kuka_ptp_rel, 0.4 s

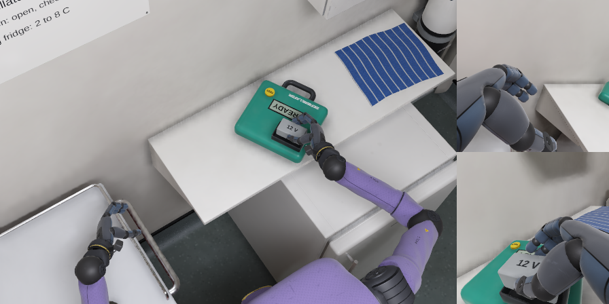R joints 30 60 -28 105 10 -47 120, 610 -416 1018, 74 38 -55, 54 -83 15, 39, tips 17 13 106, 26 67 107, 7 67 107. L joints 45 26 -18 95 63 -65 44, 601 150 1064, 1 -82 -58, -100 0 -1, 65, tips 16 0 106, 26 -80 107, 7 -80 107. Torso joints 358. Camera -53 322 2676, 38 -28 -88, -55 -83 3

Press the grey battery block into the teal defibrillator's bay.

R: PTP_REL {A1 -0.70, A2 -1.37, A3 0.44, A4 -0.54, A5 -2.11, A6 -0.26, A7 1.19}
R: GRIP(23.9)
L: GRIP(65.1)
